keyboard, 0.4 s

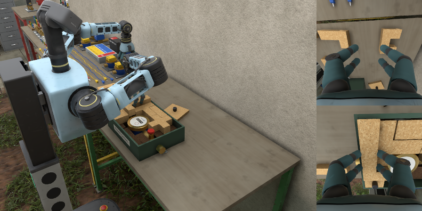R -140 750 1252, 0 100 0, 54 0 -84, 30, tips 19 -23 130, 19 23 131, -19 24 131, -19 -23 130. L -204 701 1616, 0 100 0, 87 0 50, 46, tips 19 31 131, 19 -31 131, -19 -31 131, -19 31 131. Base. Camera 1660, -2 53 85, 100 3 0

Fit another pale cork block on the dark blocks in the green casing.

R> f5 x15 thumb 0 -4 3 index 0 7 5 middle 0 7 4 ring 0 -5 4
